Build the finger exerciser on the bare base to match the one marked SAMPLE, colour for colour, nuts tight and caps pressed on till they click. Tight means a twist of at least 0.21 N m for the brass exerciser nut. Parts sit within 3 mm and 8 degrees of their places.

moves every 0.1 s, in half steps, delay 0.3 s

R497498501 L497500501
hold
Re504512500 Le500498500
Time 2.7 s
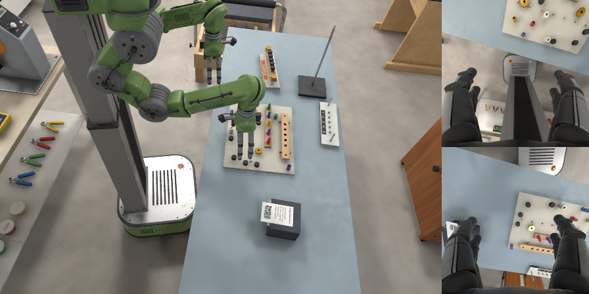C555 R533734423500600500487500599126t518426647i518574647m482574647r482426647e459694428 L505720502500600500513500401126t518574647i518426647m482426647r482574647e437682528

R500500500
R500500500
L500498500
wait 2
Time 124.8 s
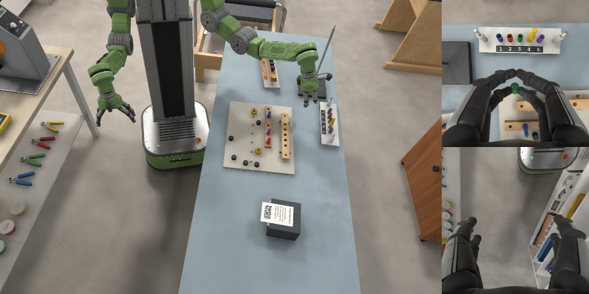C555 R403773476500600500598500518126t518426647i518574647m482574647r482426647e403731550 L620755494532594492473501404000t518507646i518494646m482488647r482511647e545715546

L573492481497546498500
L549494486497534498500
L522494494498518496500
L505496498
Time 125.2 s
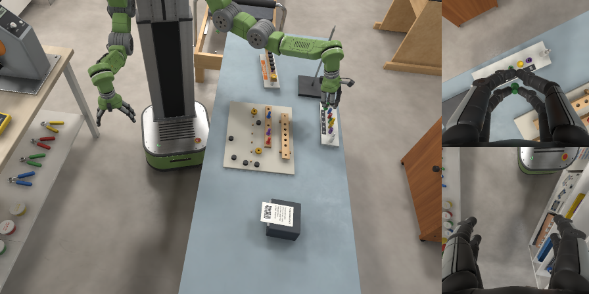C555 R403772476500600500598500518126t518426647i518574647m482574647r482426647e403731550 L638754488526594480439500421000t518507646i518494646m482488647r482511647e558705543

L497498501
hold
hold
hold
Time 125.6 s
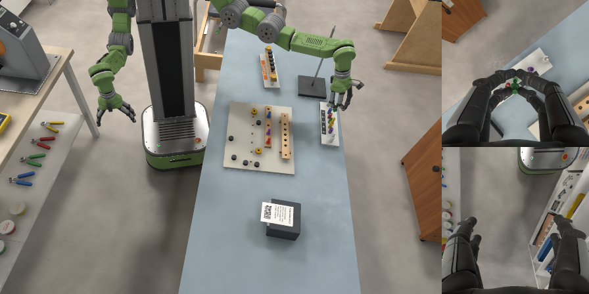C555 R403772476500600500598500518126t518426647i518574647m482574647r482426647e403731550 L645753486523594476427500431000t518507646i518494646m482488647r482511647e564698542

hold
hold
hold
hold
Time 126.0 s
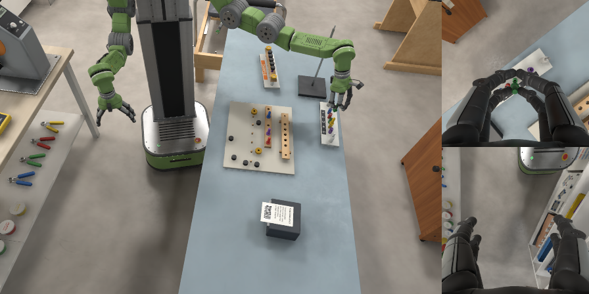C555 R403772476500600500598500518126t518426647i518574647m482574647r482426647e403731550 L645753486524594475428500431000t518507646i518494646m482488647r482511647e564698542

hold
L496496502
hold
L496496502
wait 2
L498512499
L502528497
L502540497
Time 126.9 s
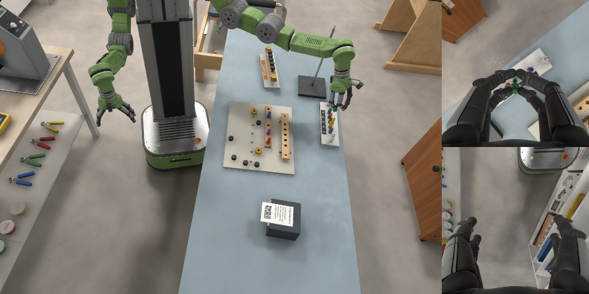C555 R403772476500600500598500518126t518426647i518574647m482574647r482426647e403731550 L645753486524594475428500431000t518507646i518494646m482488647r482511647e564699542

L500542500
L496536502
L496524502
L496518502
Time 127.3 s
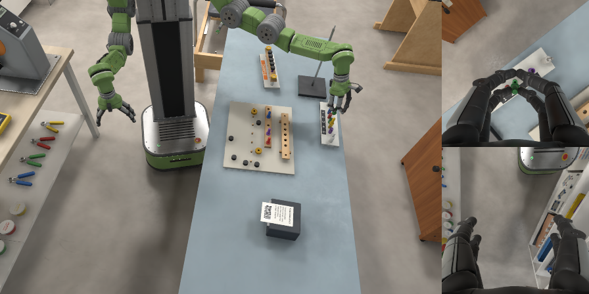C555 R403772476500600500598500518126t518426647i518574647m482574647r482426647e403731550 L645759485524594475428500431000t518507646i518494646m482488647r482511647e565699541

L499514502500500500500
L496510502
hold
hold
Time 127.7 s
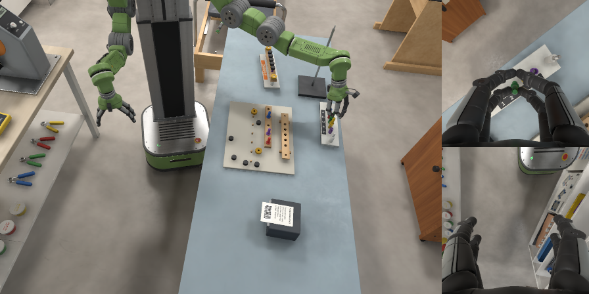C555 R403772476500600500598500518126t518426647i518574647m482574647r482426647e403731550 L645765485524594475428500431000t518507646i518494646m482488647r482511647e565701541

Lm500506498
Lt500501500i500499500m500503499r500497499
Lt500507500i500492500m500498499r500503499
Lt500510501i500488501m500495500r500506500
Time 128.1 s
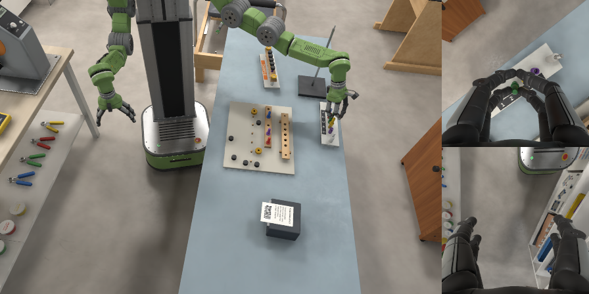C555 R403772476500600500598500518126t518426647i518574647m482574647r482426647e403731550 L645767485524594475428500431000t518507646i518494646m482488647r482511647e565702541

Lm500495500r500506500
Lr500505500
Li500497500r500502500
hold
L497490501
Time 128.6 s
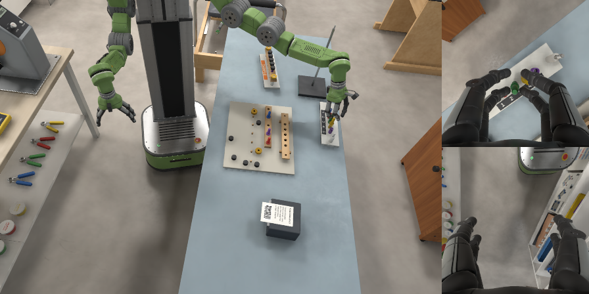C555 R403772476500600500598500518126t518426647i518574647m482574647r482426647e403731550 L645767485523594475428500431017t518517647i518484647m482483647r482517647e565702541

L497466501
L488442498
L461442487
L434458474
L412484464500498500500
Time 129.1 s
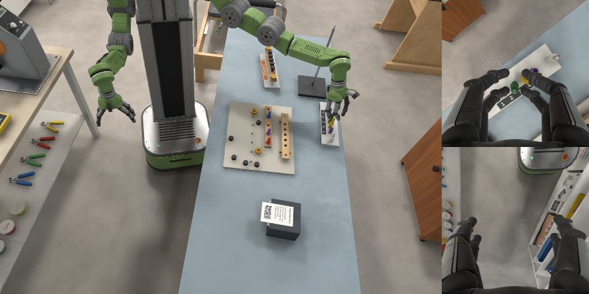C555 R403772476500600500598500518126t518426647i518574647m482574647r482426647e403731550 L645764485524594475427500431020t518518647i518482647m482482647r482518647e565701541

L404504459
L401514460501498503500
L401514460501498503500
L401514460
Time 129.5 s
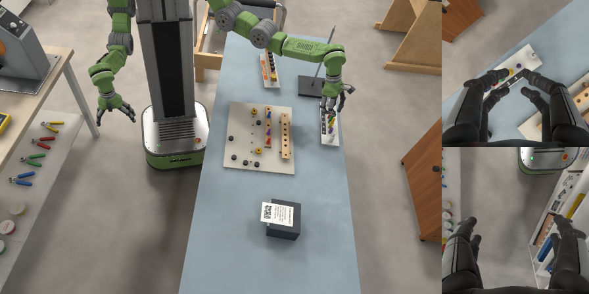C555 R403772476500600500598500518126t518426647i518574647m482574647r482426647e403731550 L631756479525594475428500430020t518518647i518482647m482482647r482518647e552709540

L402514458500498500500
L402514458
L401514460
L401514460501498503500
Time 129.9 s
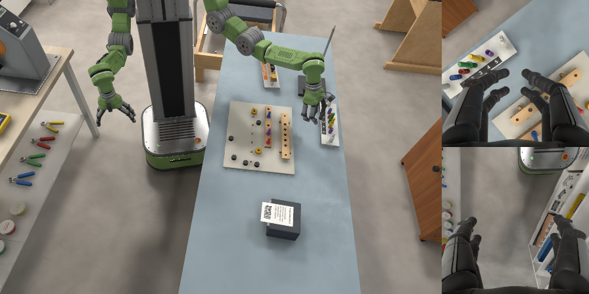C555 R403773476500600500598500518126t518426647i518574647m482574647r482426647e403731550 L613759471524594475429500430020t518518647i518482647m482482647r482518647e543715539

L405514460
L407512461500498500500
L411512463500498500500
L429508471
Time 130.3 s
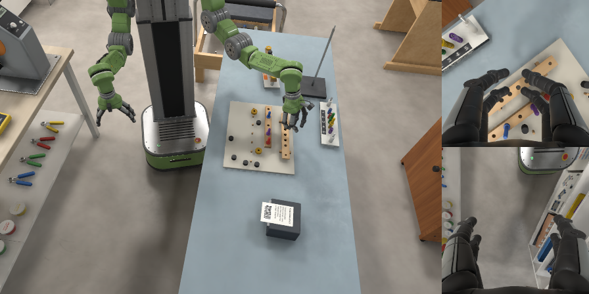C555 R403773476500600500598500518126t518426647i518574647m482574647r482426647e403731550 L589762461525594476430500428020t518518647i518482647m482482647r482518647e529721538

L453506482
L477502492
hold
L499498502
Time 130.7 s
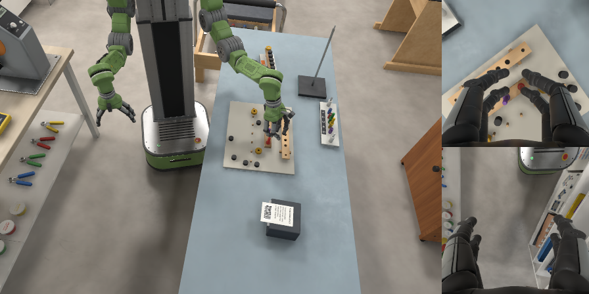C555 R403773476500600500598500518126t518426647i518574647m482574647r482426647e403731550 L572765454525594477431501428020t518518647i518482647m482482647r482518647e522723536

hold
hold
hold
hold
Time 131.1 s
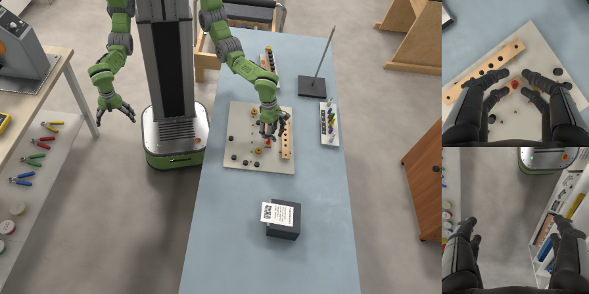C555 R403773476500600500598500518126t518426647i518574647m482574647r482426647e403731550 L570765453525594477431500428020t518518647i518482647m482482647r482518647e522723536

hold
hold
L501500503
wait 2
L502502501
L501516503
L501532503
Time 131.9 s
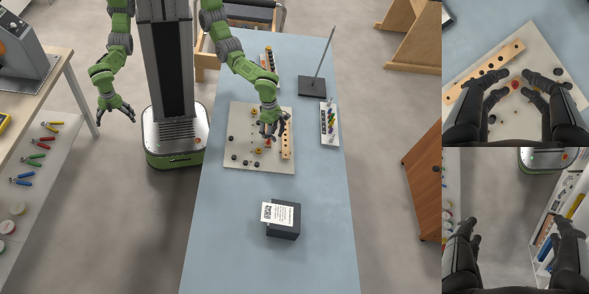C555 R403773476500600500598500518126t518426647i518574647m482574647r482426647e403731550 L571765453525594476431500428020t518518647i518482647m482482647r482518647e522723536

L499534502
L499524502
L498514503
hold
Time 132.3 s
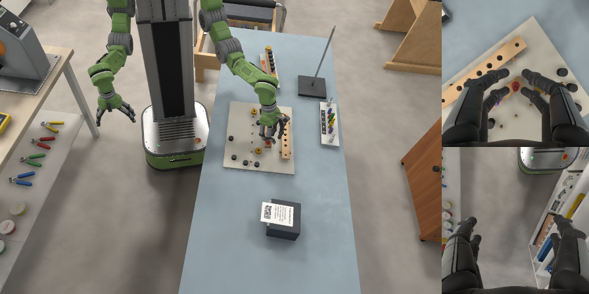C555 R403773476500600500598500518126t518426647i518574647m482574647r482426647e403731550 L571770453525594477431500428020t518518647i518482647m482482647r482518647e522724536

hold
Lt500496500i500503500m500503500r500497500
Lt500494500i500505500m500506500r500495500
Lt500494500i500505500r500495500
Lt500494500i500505500m500506500r500495500
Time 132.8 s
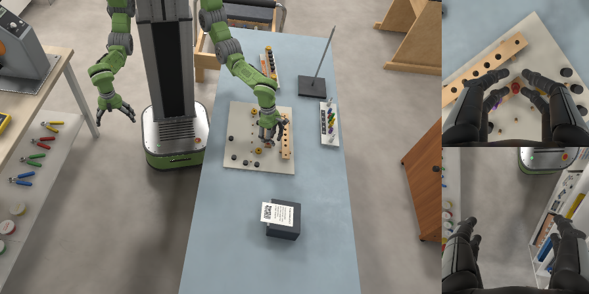C555 R403773476500600500598500518126t518426647i518574647m482574647r482426647e403731550 L571773453525594477431500428020t518518647i518482647m482482647r482518647e522726537

Lt500494500i500505500m500506500r500495500
Lt500494500i500505500m500501500r500499500
Lt500495499i500506499
Li500506500m500500499
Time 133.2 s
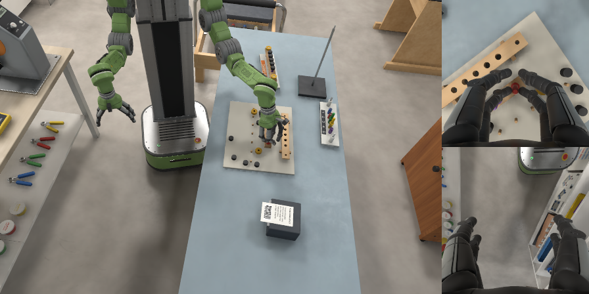C555 R403773476500600500598500518126t518426647i518574647m482574647r482426647e403731550 L571773453525594476431500428007t518510647i518487647m482487647r482513647e522726537

Li500502499m500505498r500496498
Lt500494497i500508496m500511496r500489496
Lt500496498i500504497m500508497r500493497
Li500504498r500493498
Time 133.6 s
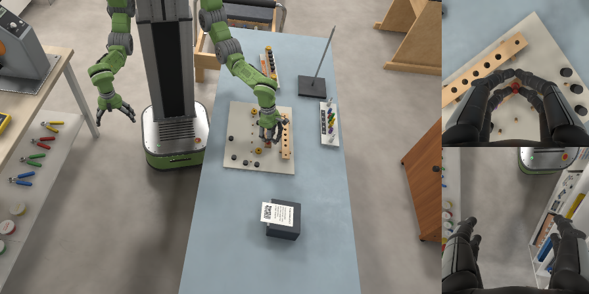C555 R403773476500600500598500518126t518426647i518574647m482574647r482426647e403731550 L571773453525594476431500428000t518506647i518492647m482487647r482513647e522726537

hold
L499492502
L502466501
L507438504
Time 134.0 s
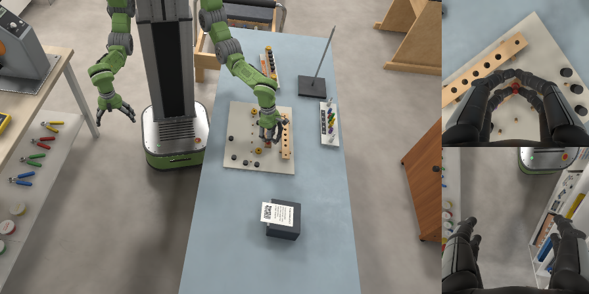C555 R403773476500600500598500518126t518426647i518574647m482574647r482426647e403731550 L571773453525594476431500428000t518505646i518492646m482489647r482513647e522726537

L527428517500498500500
L551434531
L575458542499498502500i500503499
L591480551500496500500t500498499
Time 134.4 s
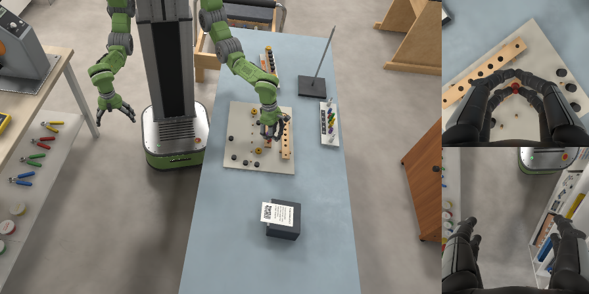C555 R403773476500600500598500518126t518426647i518574647m482574647r482426647e403731550 L572766453525594476431500428000t518505646i518492646m482489647r482513647e523723536

L596492554
L596492554500496500500
L598492555
L596492554
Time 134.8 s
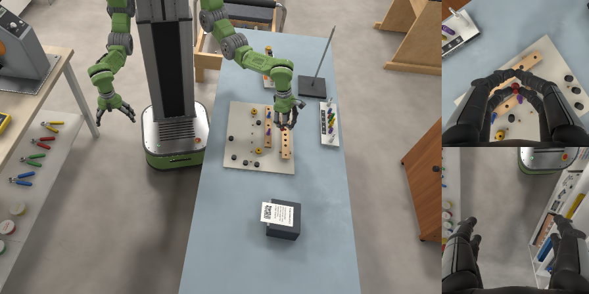C555 R403773476500600500598500518126t518426647i518574647m482574647r482426647e403731550 L589757463525594477433500426000t518505646i518492646m482489647r482513647e532719539

L596490554501496498500
L595490556
L595492556
L596492554498498499500
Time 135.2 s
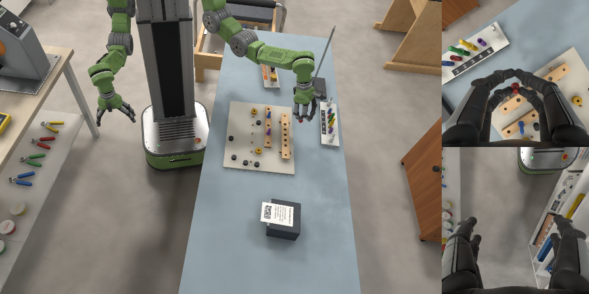C555 R403773476500600500598500518126t518426647i518574647m482574647r482426647e403731550 L608756473525594477434499425000t518505646i518492646m482489647r482513647e540716541

L594490553498496499500
L590490553501496498500
L572492543t500497499
L548492529499498497500
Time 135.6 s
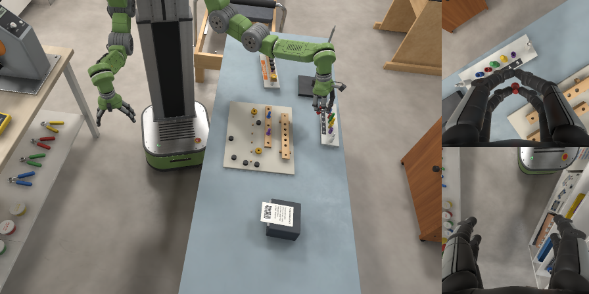C555 R403772476500600500598500518126t518426647i518574647m482574647r482426647e403731550 L632754486525594478435499424000t518505646i518492646m482489647r482513647e555708544

L523494516
hold
hold
L497498501500500500500
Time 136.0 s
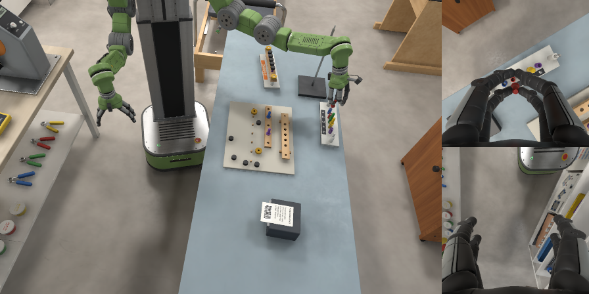C555 R403772476500600500598500518126t518426647i518574647m482574647r482426647e403731550 L646753494526594478437500423000t518505646i518492646m482489647r482513647e563702545

L497498501
hold
hold
hold
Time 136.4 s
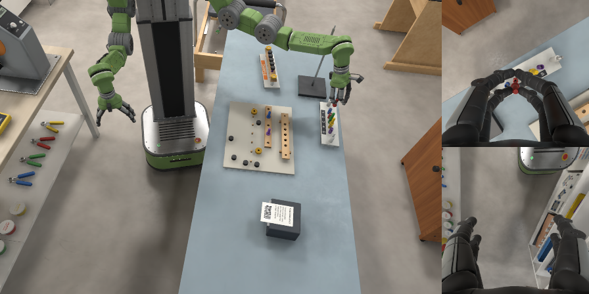C555 R403773476500600500598500518126t518426647i518574647m482574647r482426647e403731550 L647753494526594478437500422000t518505646i518492646m482489647r482513647e563702545

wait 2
L496496502
hold
Lt500498499
L497498501
hold
L497500501
L498512499
L502526497
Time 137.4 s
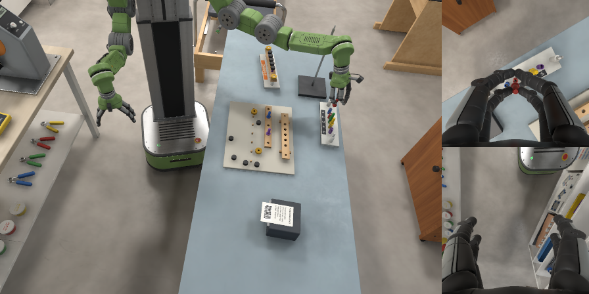C555 R403772476500600500598500518126t518426647i518574647m482574647r482426647e403731550 L646753494526594478437500422000t518505646i518492646m482489647r482513647e563702545

L501538498
L498542499
L497536501
L497524501
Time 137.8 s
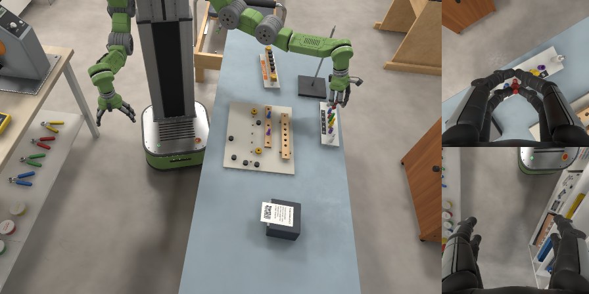C555 R403772476500600500598500518126t518426647i518574647m482574647r482426647e403731550 L647757493526594479437500422000t518505646i518492646m482489647r482513647e563703545

L496516502
L498516503
hold
hold
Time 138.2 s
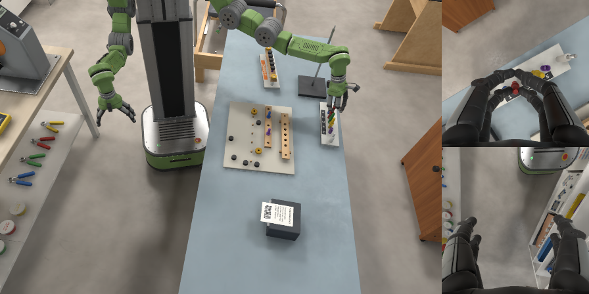C555 R403772476500600500598500518126t518426647i518574647m482574647r482426647e403731550 L647765493526594479437500422000t518505646i518492646m482489647r482513647e563705545

hold
hold
Lt500499499i500502499m500505498r500495498
Lt500506500i500496500m500500499r500499499
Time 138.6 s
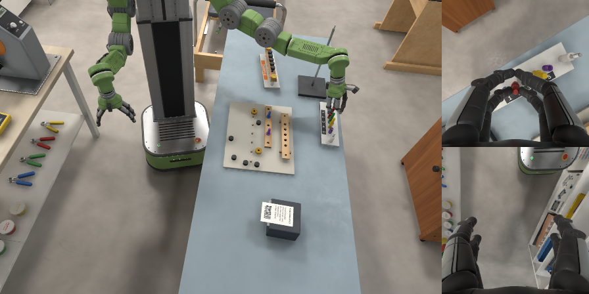C555 R403772476500600500598500518126t518426647i518574647m482574647r482426647e403731550 L647767493526594478437500422000t518505646i518492646m482489647r482513647e563706545

Lt500512500i500491500m500495499r500504499
Lt500512501i500490501m500494500r500505500
Lt500508500i500493500m500494500r500505500
Lt500503500
Li500499500m500498500
hold
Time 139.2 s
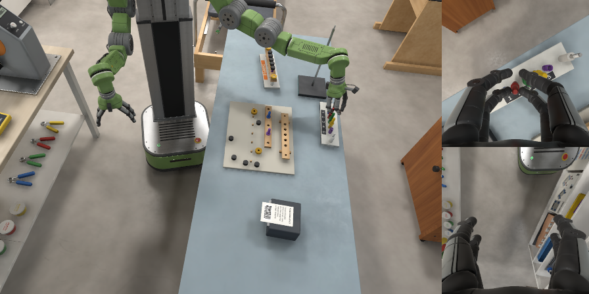C555 R403772476500600500598500518126t518426647i518574647m482574647r482426647e403731550 L647767493526594478437500422017t518516647i518484647m482484646r482516646e563706545

L495480502
L490452501
L469444501500492500500
L440460501500480500500
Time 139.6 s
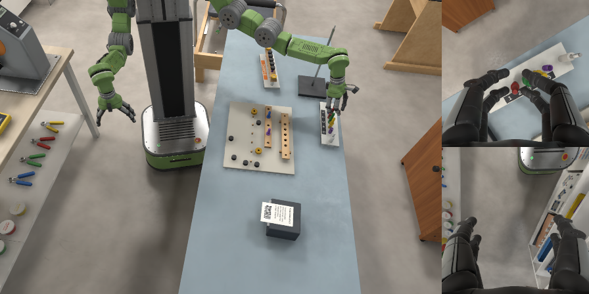C555 R403772476500600500598500518126t518426647i518574647m482574647r482426647e403731550 L647766493526594478437500422020t518518647i518482647m482482646r482518647e563706545

Re501502498 L412484501500470500500e431542505
L397502499500466500500
L392510501502464501500
L392514501501464503500
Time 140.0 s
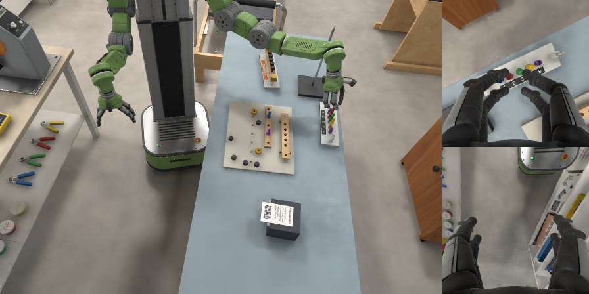C555 R403773476500600500598500518126t518426647i518574647m482574647r482426647e403731550 L636757493530594481447500415020t518518647i518482647m482482646r482518647e553712546

L393514499501464503500
L392516501501462503500
L392514501502462501500
L393514499502464501500
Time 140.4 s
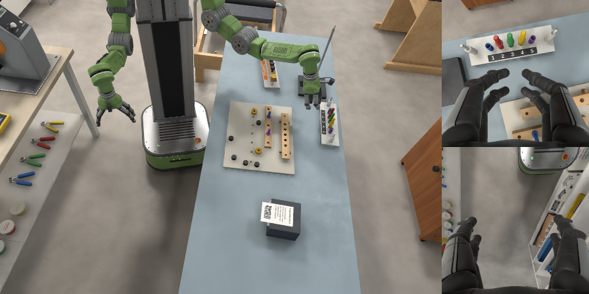C555 R403773476500600500598500518126t518426647i518574647m482574647r482426647e403731550 L616759493533594488468499405020t518518647i518482647m482482646r482518647e540719548

L393514499502464501500
L396514501501466503500
L410512500501470503500
L433508501502476501500
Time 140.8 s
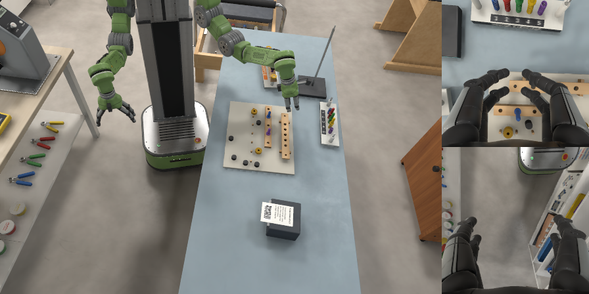C555 R403773476500600500598500518126t518426647i518574647m482574647r482426647e403731550 L591763493535594499498499400020t518518647i518482647m482482646r482518647e523727552

L458506501502486501500
L484502500501494503500
hold
L499500502
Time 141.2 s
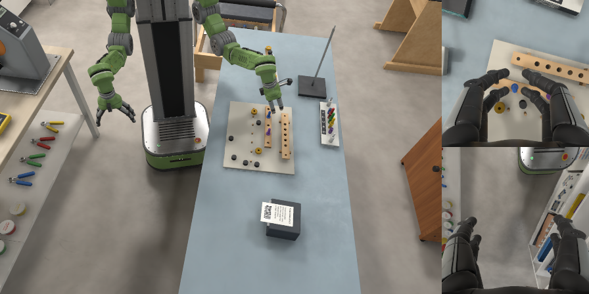C555 R403773476500600500598500518126t518426647i518574647m482574647r482426647e403731550 L576765494535594505515500401020t518518647i518482647m482482646r482518647e516729554

hold
hold
hold
hold
hold
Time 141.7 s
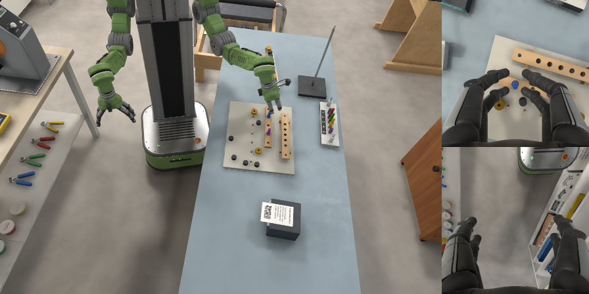C555 R403773476500600500598500518126t518426647i518574647m482574647r482426647e403731550 L575765494534594505516500401020t518518647i518482647m482482646r482518647e517728554

L501500503
L502500501
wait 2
L499502502
L499516502
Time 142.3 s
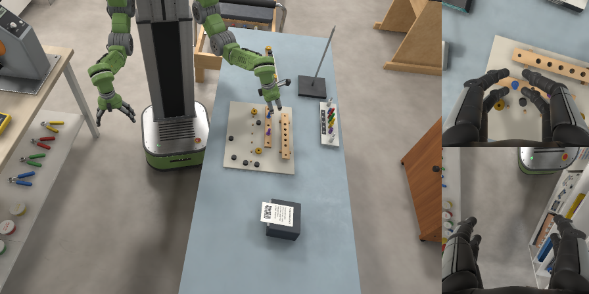C555 R403773476500600500598500518126t518426647i518574647m482574647r482426647e403731550 L576765493534594505516500401020t518518647i518482647m482482646r482518647e517728554

L499532502
L499534502
L499526502
L499514502
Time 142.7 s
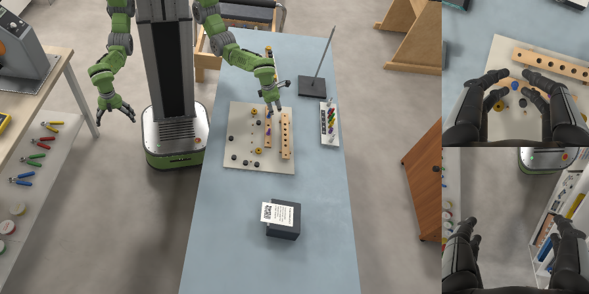C555 R403773476500600500598500518126t518426647i518574647m482574647r482426647e403731550 L576768493534594506516500401020t518518647i518482647m482482646r482518647e517729554

hold
hold
Lt500497500i500503500m500503500r500497500
Lt500495500i500505500m500505500r500495500
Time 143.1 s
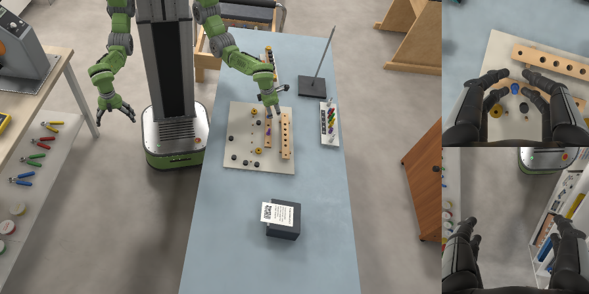C555 R403773476500600500598500518126t518426647i518574647m482574647r482426647e403731550 L576773493534594506516500401020t518518647i518482647m482482646r482518647e516731554

Lt500495500i500505500r500495500
Lt500495500i500505500m500505500r500495500
Lt500495500i500505500m500505500r500495500
Lt500495500i500505500m500505500r500495500
Lt500495500i500505500m500500499r500499500
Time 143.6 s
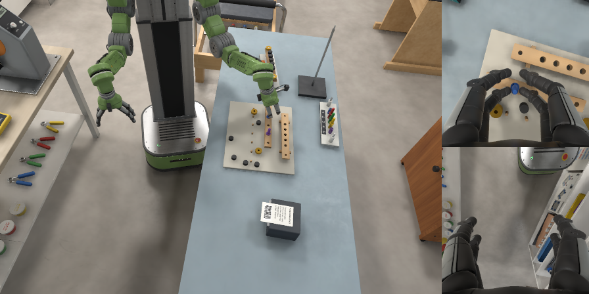C555 R403773476500600500598500518126t518426647i518574647m482574647r482426647e403731550 L576773493534594505516500401010t518513647i518487647m482486647r482514647e516731554

Lt500495500i500505500m500500499r500500499
Lt500499499i500502499m500505498r500495498
Lt500496498i500508496m500512497r500488496
Lt500491495i500515492m500518493r500482492
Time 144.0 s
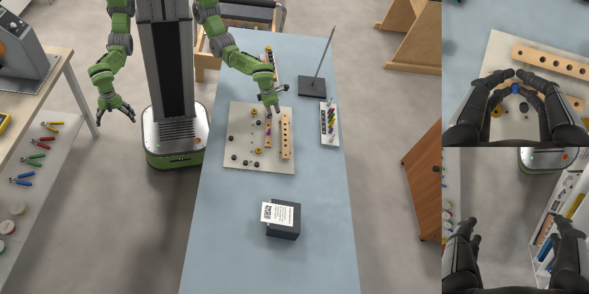C555 R403773476500600500598500518126t518426647i518574647m482574647r482426647e403731550 L576773493534594505516500401000t518507647i518492647m482487647r482513648e516731554

Lt500488494i500518490m500522490r500478490
Lt500495497i500508496m500513495r500487495
L499492502t500500499i500502499m500506498r500494498
L501466503i500501500
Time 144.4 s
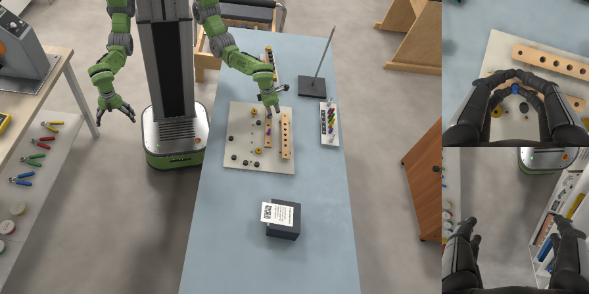C555 R403773476500600500598500518126t518426647i518574647m482574647r482426647e403731550 L576773493534594505516500401000t518506646i518495645m482489647r482511647e516731554

L505440503500502500500i500501499
L528430504500508500500
L553436507500514500500
L581456511500526500500i500502499r500493497
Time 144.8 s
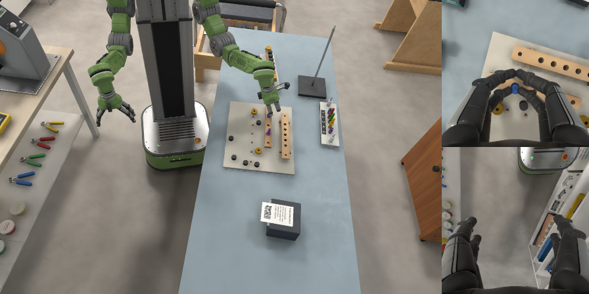C555 R403773476500600500598500518126t518426647i518574647m482574647r482426647e403731550 L576768493534594505516500401000t518507646i518494646m482488647r482512647e516730554

L600478515500536500500
L608490515501540498500t500498500i500503499
L611490515499538497500
L608490515498538499500
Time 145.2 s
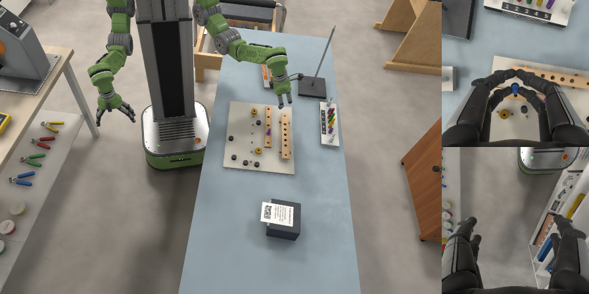C555 R403773476500600500598500518126t518426647i518574647m482574647r482426647e403731550 L589757495534594500501500400000t518507645i518493645m482488647r482512647e522724552

L608490515498538499500
L610490516498538499500
L610490516497538498500
L608490515498536496500
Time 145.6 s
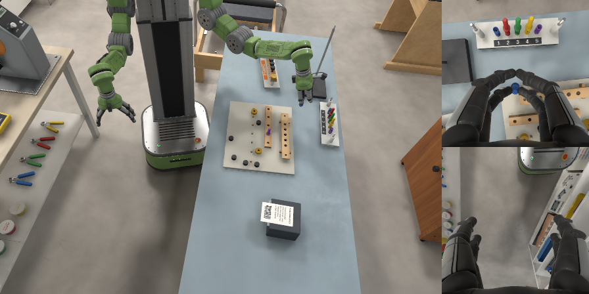C555 R403773476500600500598500518126t518426647i518574647m482574647r482426647e403732550 L613755497532594491472500404000t518507646i518493646m482488647r482512647e535720550

L602490514499534497500
L583492512499530497500
L558492507497522498500
L528496504
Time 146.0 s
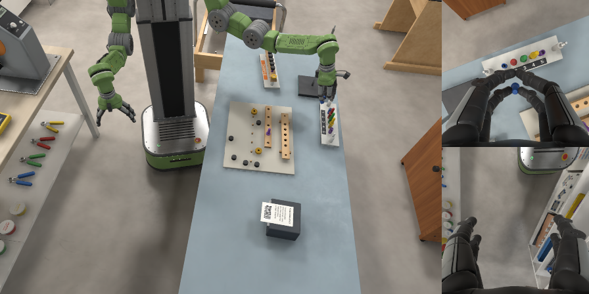C555 R403772476500600500598500518126t518426647i518574647m482574647r482426647e403732550 L639754500528594482445500416000t518507646i518493646m482488647r482512647e556708549

L508496502499504497500
L497498501
hold
hold
